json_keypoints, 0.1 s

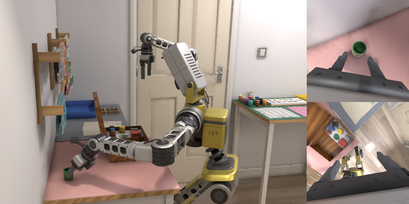R 357 -189 377, 0 0 -100, 0 -100 0, 110. L 487 435 50, 62 -15 -77, -24 -97 0, 61. Base. Camera -196 1631 716, 26 -93 -25, -96 -27 2
{"right": {"points": [356.6, -189.1, 496.8, 356.6, -124.1, 376.8, 356.7, -254.1, 376.8]}, "left": {"points": [412.5, 453.4, 141.8, 477.2, 395.8, 49.4, 496.9, 474.3, 49.7]}, "base": [0.0, 0.0, 0.000]}

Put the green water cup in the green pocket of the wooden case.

{"right": {"points": [356.5, -189.0, 496.8, 356.5, -124.1, 376.8, 356.5, -254.1, 376.9]}, "left": {"points": [413.3, 453.9, 141.1, 478.2, 396.4, 48.7, 497.7, 475.0, 49.0]}, "base": [-0.1, 0.0, 0.000]}
